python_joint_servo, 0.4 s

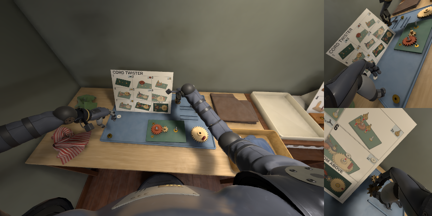R joints 32 19 -29 85 11 -73 32, 635 -189 98, 0 0 -100, 100 -9 0, 8, tips 15 34 124, 24 58 125, 6 57 125, -10 40 59, -21 41 54. L joints 66 72 -90 115 67 -36 9, 470 257 145, 0 0 -100, -77 64 0, 42, tips 15 -18 124, 24 -75 126, 6 -75 125, -10 -40 66, -21 -39 60. Torso joints 787. Camera 124 -9 690, 60 -7 -79, -12 -99 0
right.servo_j([0.557, 0.324, -0.505, 1.486, 0.199, -1.278, 0.552])
right.gripper.move(0.008)
right.move_thumb(0.015, 0.034, 0.124)
right.move_index(0.024, 0.058, 0.125)
right.move_middle(0.006, 0.057, 0.125)
right.move_ring(-0.010, 0.040, 0.059)
right.move_little(-0.021, 0.041, 0.054)
left.servo_j([1.151, 1.260, -1.572, 2.008, 1.178, -0.622, 0.156])
left.gripper.move(0.042)
left.move_thumb(0.015, -0.018, 0.124)
left.move_index(0.024, -0.075, 0.126)
left.move_middle(0.006, -0.075, 0.125)
left.move_ring(-0.010, -0.040, 0.066)
left.move_little(-0.021, -0.039, 0.060)
torso.move(0.787)

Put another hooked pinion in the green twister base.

right.servo_j([0.457, 0.366, -0.520, 1.765, 0.225, -1.413, 0.545])
right.gripper.move(0.000)
right.move_thumb(0.016, 0.043, 0.121)
right.move_index(0.023, 0.053, 0.123)
right.move_middle(0.006, 0.053, 0.124)
right.move_ring(-0.010, 0.041, 0.056)
right.move_little(-0.021, 0.041, 0.051)
left.servo_j([1.151, 1.260, -1.572, 2.007, 1.179, -0.622, 0.155])
left.move_index(0.024, -0.076, 0.126)
